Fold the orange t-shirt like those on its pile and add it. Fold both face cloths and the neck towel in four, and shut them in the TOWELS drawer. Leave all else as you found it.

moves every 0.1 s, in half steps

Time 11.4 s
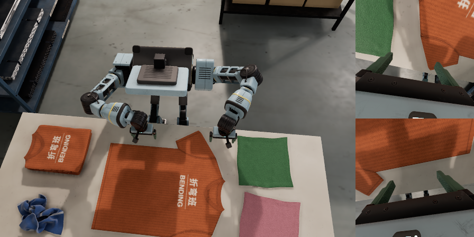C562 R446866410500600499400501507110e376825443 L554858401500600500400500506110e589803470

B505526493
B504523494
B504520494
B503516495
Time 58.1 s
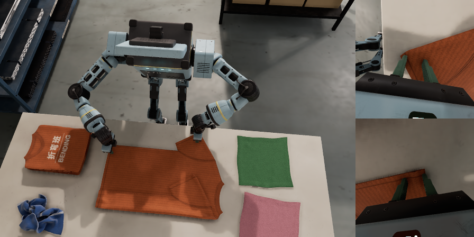C562 R392898404500600500510501599039e349841469 L522897422500600500489500401039e585809450

L500508500
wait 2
L500506500
R500506500502500500490 L500506500502500500490
R500506500502500500490 L500506500500500500490
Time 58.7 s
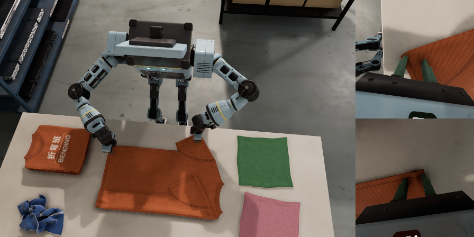C562 R392898404500600499510501599029e349841469 L521898422500600500490500401030e584809450

R500506500502500500497
R500508502502500500504 L502506502500500500503
R500506500502500500492 L502506500502500500496
R500506500502500500490
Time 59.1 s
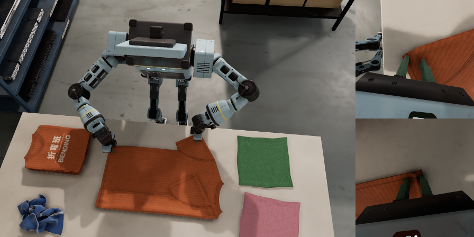C562 R392898404500600500510500599023e349841469 L522898422500600500490500401026e584809450

L500506500
R500508502500500500503
R500508502500500500495 L500506502500500500491
R500506500502500500490
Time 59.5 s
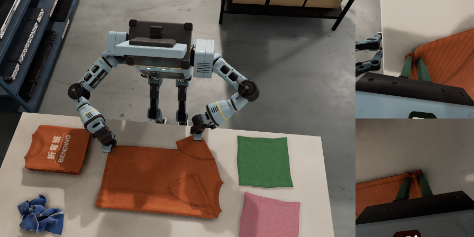C562 R392898404500600499510501599019e349841469 L522897422500600500489500401017e584809450

R500506500502500500490 L500506500500500500503
R500508502502500500504
R500508502500500500496 L500506502502500500495
L500506502502500500490
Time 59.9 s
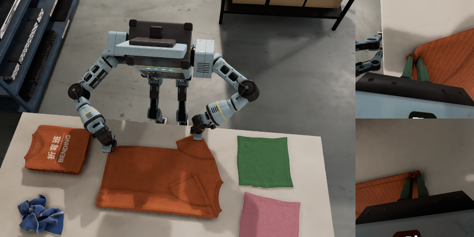C562 R392898404500600499510501599013e349841469 L521897422500600500489500401010e584809450

hold
L502506500500500498503
R500506502502500500494 L502506500500500498495
R500506502502500500494 L500506500500500500493
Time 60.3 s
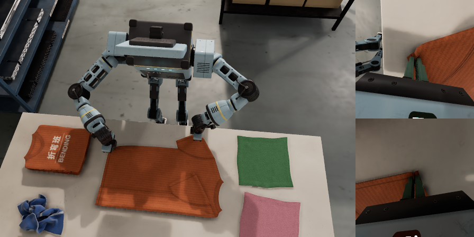C562 R392898404500600499510501599005e349841469 L522897422500600500489500401004e584809450

hold
R498508500
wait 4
R500506500
hold
R498508500502500500495
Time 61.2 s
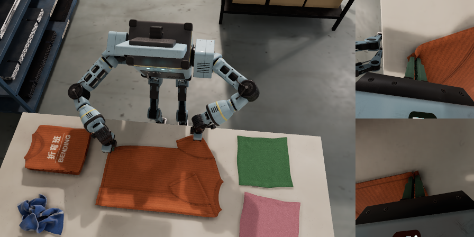C562 R392898404500600500510500599005e349841469 L522897422500600500489500401004e584809450

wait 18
L500508500
hold
L500506502
hold
hold
hold
hold
hold
R500506502
hold
R498508500
hold
hold
hold
hold
hold
hold
hold
hold
L500508500
hold
L500506500
hold
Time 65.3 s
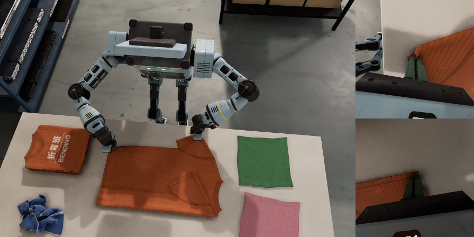C562 R392898404501600500510500599003e349841469 L522897422500600500489500401004e584809450

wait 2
R499502508 L501502508
R500498518 L502496516
R501494528 L505490528
R504490538 L506484538
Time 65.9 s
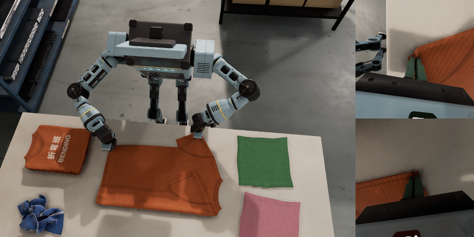C562 R392897407500600500510500599003e347841471 L522896425500600500490500401004e586808452

R505490552 L505486552
R506494562 L506490562
R507498570 L507494568
R507498572 L507496572e524508524
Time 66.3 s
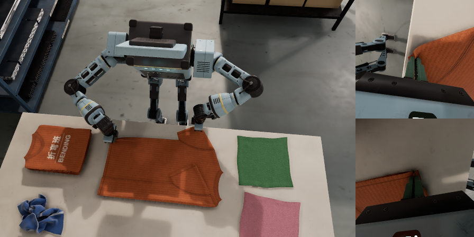C562 R393895420500600500510500599003e341841478 L523894437500600500490500401004e591807456

R505498570 L507496570e522510522
R504500564 L506496562e518506518
R505500548 L505494548e513504515
R503498532 L503494532e513506513
